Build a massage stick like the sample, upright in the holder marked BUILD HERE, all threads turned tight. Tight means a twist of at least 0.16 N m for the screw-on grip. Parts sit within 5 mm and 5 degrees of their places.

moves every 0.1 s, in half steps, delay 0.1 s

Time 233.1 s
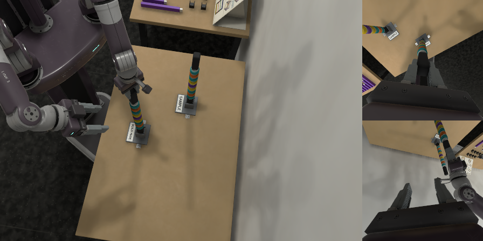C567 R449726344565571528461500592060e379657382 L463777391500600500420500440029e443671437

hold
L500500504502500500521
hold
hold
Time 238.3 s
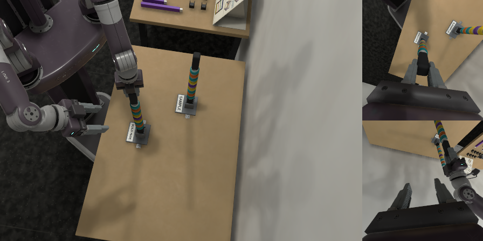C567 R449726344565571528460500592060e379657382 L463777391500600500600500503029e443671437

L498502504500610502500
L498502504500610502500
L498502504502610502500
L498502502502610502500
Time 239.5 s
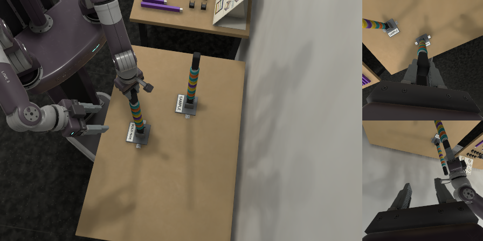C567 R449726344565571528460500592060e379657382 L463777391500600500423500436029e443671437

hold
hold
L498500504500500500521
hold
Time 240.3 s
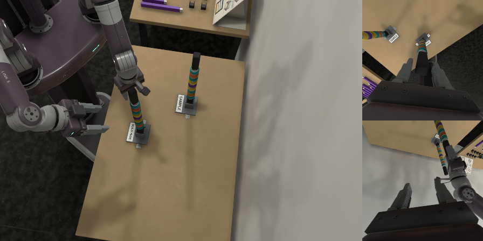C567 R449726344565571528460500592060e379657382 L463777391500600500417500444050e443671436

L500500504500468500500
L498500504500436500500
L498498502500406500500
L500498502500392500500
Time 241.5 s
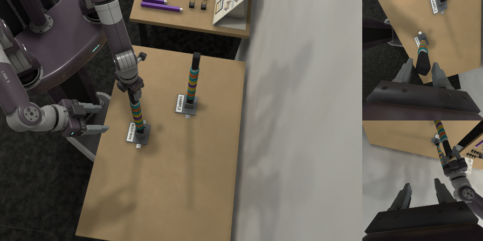C567 R449726344565571528460500592060e379657382 L463777391500600500582500442050e443671437

L498498502500390500500
L500500502500390500500
L500500504500390500500
L500498504500390500500
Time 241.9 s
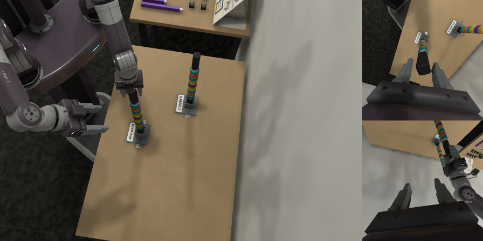C567 R449726344565571528460500592060e379657382 L463777391500600500598500522050e443671437

L500498502500392500500
L500498502500390500500
L498498502500390500500
L498498502500390498500
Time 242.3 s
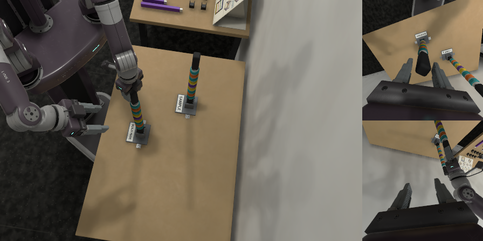C567 R449726344565571528460500592060e379657382 L463777391500600500550500587050e443671437

L500498504500390498500
L500498504500390500500
L500498502500398500500
L500498502500436500500
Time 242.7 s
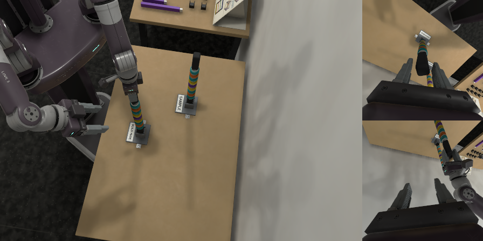C567 R449726344565571528460500592060e379657382 L463777392500600500469500595050e443671437

hold
hold
L498498504500500500468
hold
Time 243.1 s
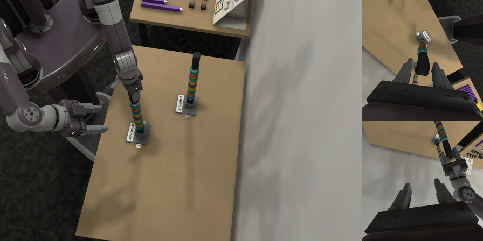C567 R449726344565571528460500592060e379657382 L463777391500600500444500583050e443671437

hold
hold
L500500502498504500500
L500500502498516500500
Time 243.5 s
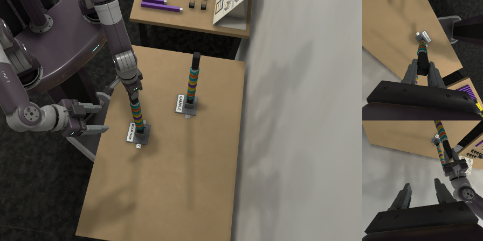C567 R449726344565571528460500592060e379657382 L463777392500600501443500582029e443671437

L500500502500532500500
L500500502500564500500
L498500502498594500500
L498500502498606500500
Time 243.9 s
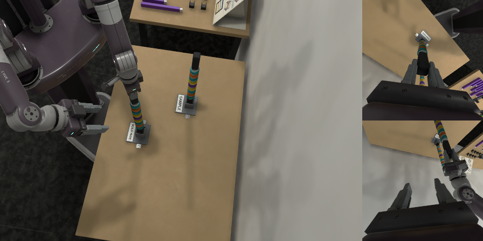C567 R449726344565571528460500592060e379657382 L463777391500600500468500595029e443671436

L500500502498610500500
L500500502500610502500
L498500502500610502500
L498500502498610502500
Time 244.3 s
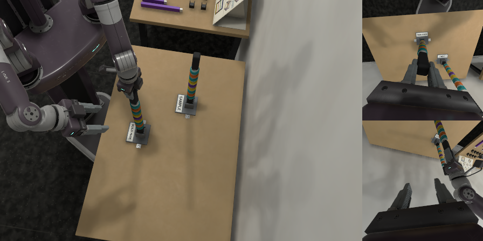C567 R449726344565571528460500592060e379657382 L463777391500600500547500588029e443671437

L498500502500610502500
L498500502500610502500
L498500504500610502500
L498500504500610502500
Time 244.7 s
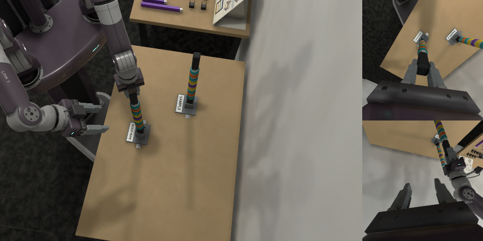C567 R449726344565571528460500592060e379657382 L463777391501600500594499534029e443671437

L498500504500610502500
L498500502500610502500
L498500502500610502500
L498500504502610502500
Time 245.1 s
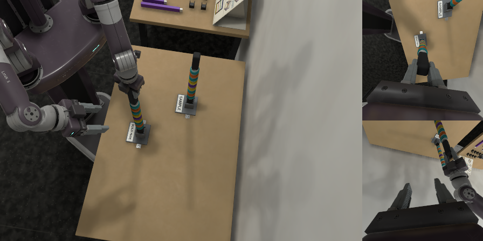C567 R449726344565571528460500592060e379657382 L463777391501600500583499444029e443671437

L498500504502610502500
L498502504502608502500
L498502504502610502500
L498500504502610502500
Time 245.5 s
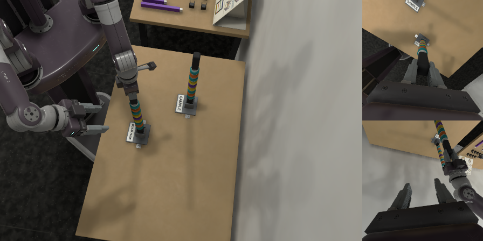C567 R449726344565571528460500592060e379657382 L463777391500600500515500401029e443671437

L500500504502610502500
L500502504502610502500
L498500504502602500500
L498500504502564500500
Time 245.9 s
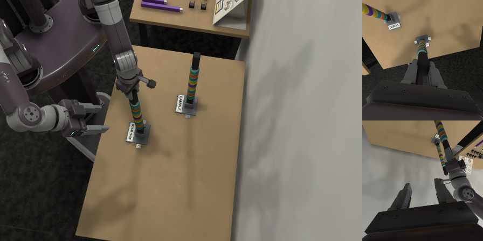C567 R449726344565571528460500592060e379657382 L463777391500600500437500423029e443671437

hold
hold
L500500504502500500500
hold
hold
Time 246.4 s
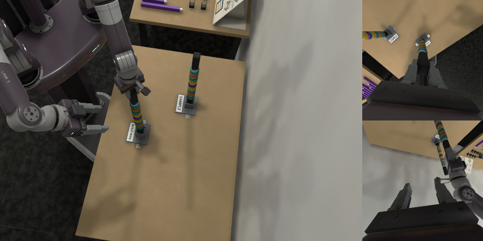C567 R449726344565571528460500592060e379657382 L463777391500600500417500444029e443671437

L498500504502500500521
hold
hold
hold
L500498504500496500500
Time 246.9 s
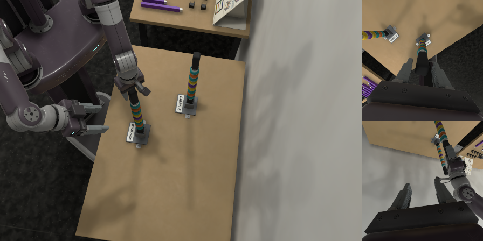C567 R449726344565571528460500592060e379657382 L463777391500600500417500444050e443671436

L500498504500476500500
L498500504500450500500
L498500502500422498500
L500498502500400498500
